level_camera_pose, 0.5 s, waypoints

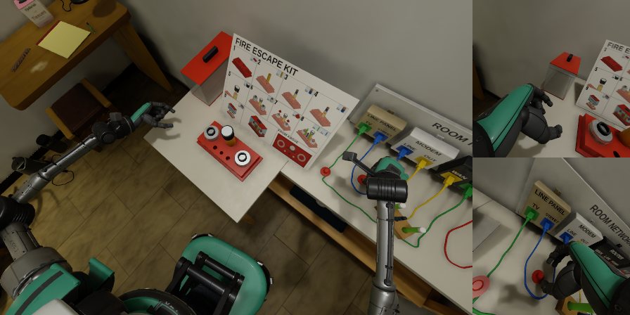R 332 688 163, 1 100 0, 76 0 65, 36, tips 15 21 124, 24 72 125, 6 72 125, -10 40 66, -21 39 60. L -334 657 398, 79 62 -1, -2 1 -100, 28, tips 15 -17 124, 15 -76 125, 6 -43 74, -10 -40 66, -21 -39 59. Base. Camera 754, -12 94 33, 99 13 0
R583672291501600500576500565036t500500500i500500500m500500500r500500500l500500500 L417664349579562499498501400028t500500500i500500500m500500500r500500500l500500500 B500500500

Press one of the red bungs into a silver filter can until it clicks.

R583682291501600500576499565024t500508500i500495500m500495500r501500500 Li500499500m500500501r500501500l500500499 B501501500
